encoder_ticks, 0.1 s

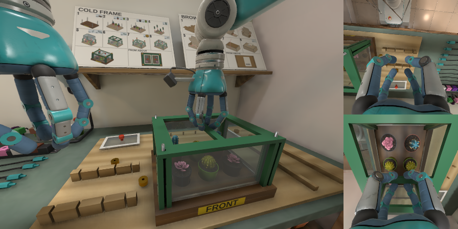R joints 112 52 -108 112 -70 62 -64, 411 -162 1003, -1 0 -100, 70 -72 -1, 23, tips 0 -18 122, 18 0 123, 0 18 123, -18 0 123. L joints 99 47 -79 122 -78 82 -127, 334 99 1041, 0 0 -100, -75 66 0, 29, tips 0 21 123, 21 0 123, 0 -21 123, -21 0 123. Torso joints 471. Base. Camera 168 -21 1110, 93 -22 -29, -23 -97 0
3319,2644,814,3319,1250,2756,1324,23,0,-18,122,18,0,123,0,18,123,-18,0,123,3170,2583,1149,3438,1166,2979,600,29,0,21,123,21,0,123,0,-21,123,-21,0,123,471,0,0,2048

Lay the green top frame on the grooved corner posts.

3335,2657,827,3321,1269,2777,1316,34,0,-25,122,27,0,123,0,25,123,-25,0,123,3170,2583,1149,3438,1166,2979,600,30,0,22,123,21,0,123,0,-22,123,-21,0,123,471,0,0,2048
